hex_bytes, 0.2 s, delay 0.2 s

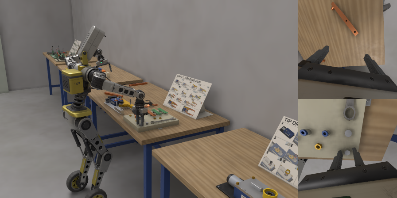R -60 763 1848, 1 100 0, 68 -1 -73, 32. L -431 605 2786, 26 97 -2, -97 26 1, 110. Base. Camera 1664, 0 30 95, 100 0 0

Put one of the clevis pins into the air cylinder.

8037FF808800800800FFE800800800800800800000800800800
